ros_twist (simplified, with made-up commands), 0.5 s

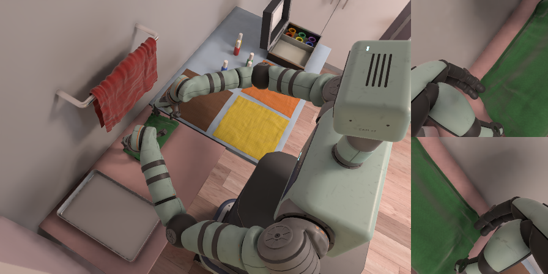R 583 -105 44, -14 -2 -99, 98 14 -14, 46, tips 13 10 105, 18 68 105, 4 68 105. L 583 82 44, -14 2 -99, -98 13 14, 46, tips 13 -10 104, 18 -68 105, 3 -68 105. Base. Camera 219 419 969, 16 -49 -86, -87 -48 11

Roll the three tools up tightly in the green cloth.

right_twist: {linear: {x: -0.007, y: 0.000, z: -0.058}, angular: {x: 0.00, y: 0.00, z: 0.00}}
right_gripper: {position: 0.028}
right_thumb: {thumb_x: 0.000, thumb_y: 0.011, thumb_z: 0.000}
right_index: {index_x: 0.000, index_y: -0.014, index_z: 0.000}
right_middle: {middle_x: 0.000, middle_y: -0.016, middle_z: 0.000}
left_twist: {linear: {x: -0.002, y: 0.000, z: -0.057}, angular: {x: 0.00, y: 0.00, z: 0.00}}
left_gripper: {position: 0.028}
left_thumb: {thumb_x: 0.000, thumb_y: -0.009, thumb_z: 0.000}
left_index: {index_x: 0.000, index_y: 0.014, index_z: 0.000}
left_middle: {middle_x: 0.000, middle_y: 0.014, middle_z: 0.000}
cmd_vel: {linear: {x: 0.000, y: 0.000}, angular: {z: 0.000}}
